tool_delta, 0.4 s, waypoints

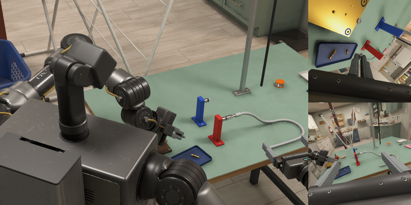R 386 922 1108, -28 7 96, 96 0 28, 110. L 101 1058 1309, 65 66 39, 40 -73 56, 6. Camera 1149, 1 58 82, 100 -2 0

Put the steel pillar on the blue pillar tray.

R500501500500500500500 L466481521511507425494
